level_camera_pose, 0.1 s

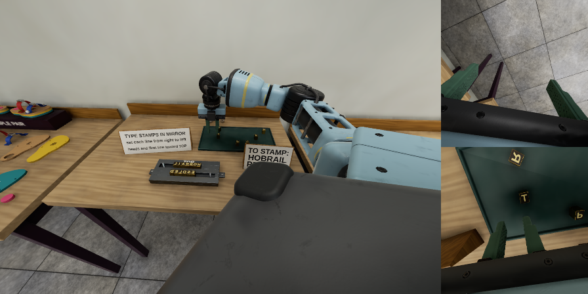R -35 388 555, -1 100 0, 100 1 -5, 27. L -415 143 -124, 0 100 0, -61 0 -79, 110. Base. Head -52 41. Camera 456, 0 66 75, 100 0 0
R491597389499600500600501495027 L396536219500600500439500421110 B500500500 E500500

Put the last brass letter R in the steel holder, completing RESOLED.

R495598402499600500591501458027 E501500
